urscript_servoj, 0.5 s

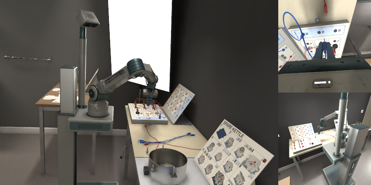R joints 49 55 85 124 129 -51 152, 444 155 179, -1 33 -95, -100 -1 1, 11. Torso joints 559. Base. Camera 170 -1601 683, 11 97 -23, 99 -9 7
servoj([0.8574, 0.9546, 1.4898, 2.1693, 2.2430, -0.8853, 2.6580])
rq_move(230)
set_torso([0.559])
set_base([0.000, 0.000, 0.0000])

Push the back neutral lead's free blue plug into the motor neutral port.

servoj([0.7600, 1.0139, 1.3196, 2.3458, 2.2131, -0.3332, 2.6821])
rq_move(255)
set_base([0.000, 0.000, 0.0001])
